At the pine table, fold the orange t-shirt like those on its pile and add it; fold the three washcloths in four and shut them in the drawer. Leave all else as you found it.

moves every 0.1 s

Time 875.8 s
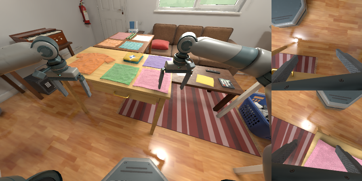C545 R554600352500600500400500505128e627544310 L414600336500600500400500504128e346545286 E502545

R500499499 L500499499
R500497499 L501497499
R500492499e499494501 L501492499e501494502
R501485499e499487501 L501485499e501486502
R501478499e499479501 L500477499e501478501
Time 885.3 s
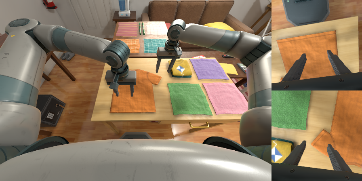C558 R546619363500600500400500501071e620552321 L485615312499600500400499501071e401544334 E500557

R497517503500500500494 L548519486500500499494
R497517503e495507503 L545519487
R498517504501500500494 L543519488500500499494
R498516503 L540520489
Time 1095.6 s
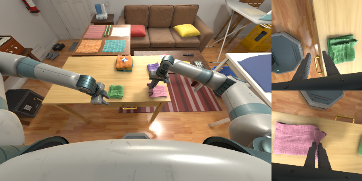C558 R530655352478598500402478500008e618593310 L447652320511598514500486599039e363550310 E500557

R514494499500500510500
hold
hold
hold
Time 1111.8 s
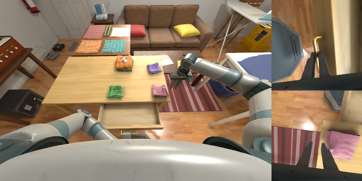C558 R575654352500600500400500501030e638583296 L485691271501588547498453588011e413640284 E500557

L498500489497501501500
L498500485495501501500
L498500482494501501500
L498500481493501501500
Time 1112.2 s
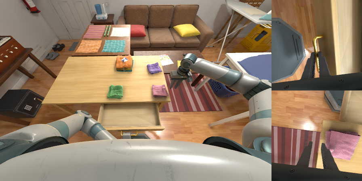C558 R575654352500600500400500501030e638583296 L485691268501590544498456590011e413640283 E500557

L498501481493501501500
L498501481493501501500
L498501481494501501500
L498501481494501501500
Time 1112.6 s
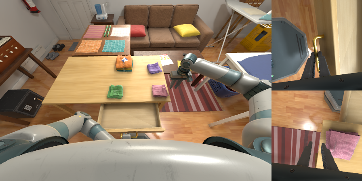C558 R575654352500600500400500501030e638583295 L485691265501592540497460592011e413641281 E500557

L498501479493501501500
L498501475492501501500
L498501475492501501500
hold
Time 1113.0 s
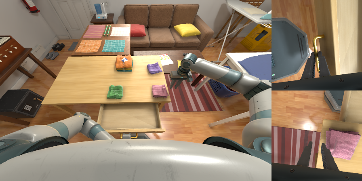C558 R575655352500600500400500501030e638583294 L485691263501592538497462592011e413641279 E500557

hold
hold
L498501481495502501500e502500500
L498501487496502501500
L498501493498502501500
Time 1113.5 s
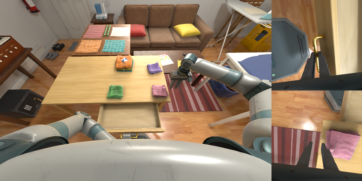C558 R575654351500600500400500501030e638583294 L485691264501592538497462592011e413641280 E500557

L498501498499502501519
L498501499
hold
hold
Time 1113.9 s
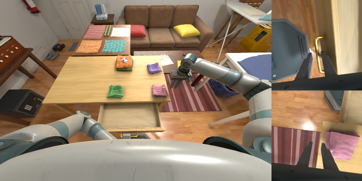C557 R575654353500600500400500500030e638583296 L485691265501593538499462593030e413640283 E500557

hold
hold
hold
hold
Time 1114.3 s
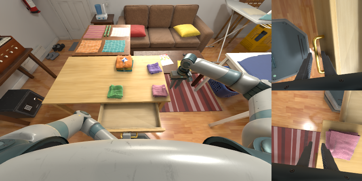C557 R575654353500600500400500500030e638583296 L485691265500593537499463593030e413640283 E500557

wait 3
L500500500
hold
hold
R503498498500500501503 L499497498499500500500
R508497496500500502505 L499494496497500500500
R513495495500500503500 L499488493493500500500
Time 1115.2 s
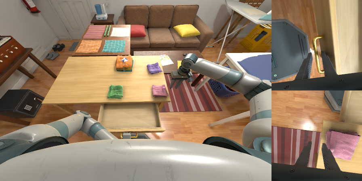C557 R576654352499600500400499501035e639583295 L485691265500593536499464593030e413640283 E500557

R516494494500500503503 L500484491491500500500
R519494494500500503500 L500481492489500500500
R520493493500500504500 L500480493488500500500e501494511
R522493493500500504500 L503479497487499500500e504492517
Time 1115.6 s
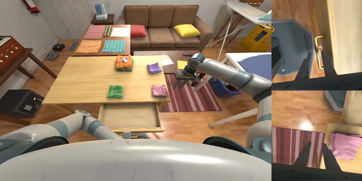C557 R582652351495600500400495500038e644580289 L485685262500597524499476597030e412639284 E500557

R523492493500500504505 L507477499487498500500e508491520
R523492493500500504500 L512475501486497500500e512490521
R523492493500500505500 L516475503487497500500e516488526
R522492493500500505500 L518476505488496500500e520485530
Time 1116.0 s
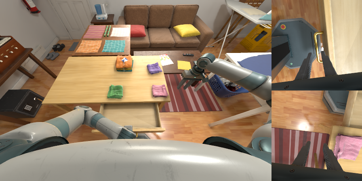C557 R590650348490599500401490500043e649577282 L489677263500600508497492600030e416636291 E500557

R522493493500500504505 L520479506491495499500e523483532
R520493493500500504500 L519483509495493499500e522481531
R518493494500500503500 L518487511498492499503e520480529
R516493494500500503500 L517490516499490499500e516478528
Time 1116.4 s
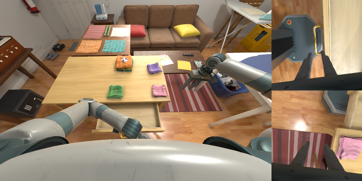C557 R598648346485599500401485500048e653573275 L495671266500600500489500599031e423630302 E500557

R513495496 L517492521499488499504e513476528
R509496497500500502500 L517493526500486499500e510472531
R503498498500500501503 L517493529500485498503e508466534
L517494531500484498500e506462535
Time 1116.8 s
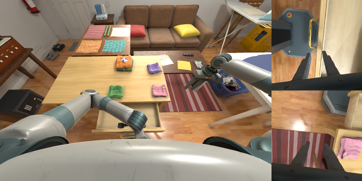C557 R602647345482598500402482500050e655571272 L502668274501600500474500597038e428621312 E500557

L516494532500483497500e502468527
L516493532499483497500e499479517
L516493532499483497504
L516493532499483496500
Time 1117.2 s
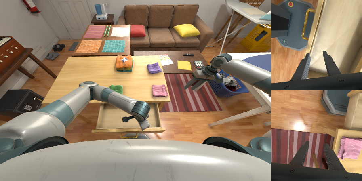C557 R601647345482598500402482500051e655571272 L507666285504600500455502589042e428612319 E500557

L516492532499482496503
L515492533499482495500
L515492534499481494500
L514492535499481493500
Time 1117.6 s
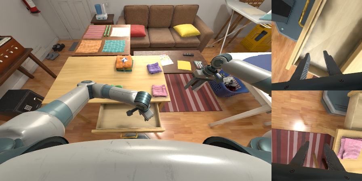C557 R601647345482598500402482500051e655571272 L513664297509600499437506578045e426611320 E500557

L514492536498481492504
L514491535498481491500
L513492535497481490500
L512492534497481490500
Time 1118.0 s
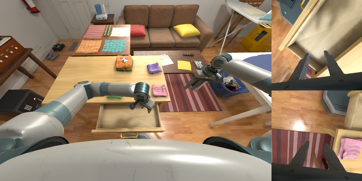C557 R601647345482598500402482500051e655571272 L518661309519598499422516561049e423612319 E500557

L511493533496482490500
L511493532496483490500
L510493532496484490500
L509493531496485489500
